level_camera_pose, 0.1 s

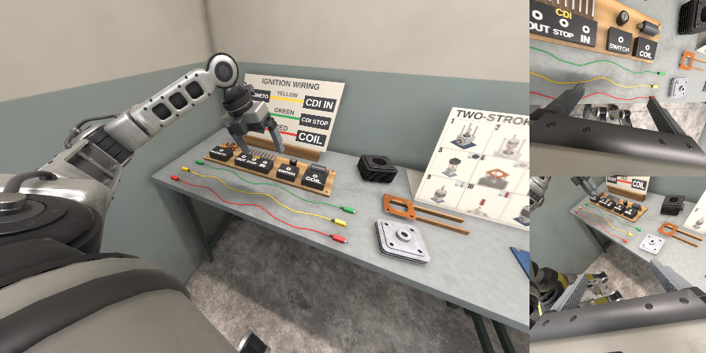R 321 135 -34, -38 64 67, 89 5 45, 110. L -8 260 428, 39 92 4, 82 -33 -47, 110. Base. Head 35 40. Camera 446, 0 64 76, 100 0 0
R580534242462564567589505545110 L498565357539592504582467453110 B500500500 E500500

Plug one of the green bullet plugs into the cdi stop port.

L492574366524597511574489434110
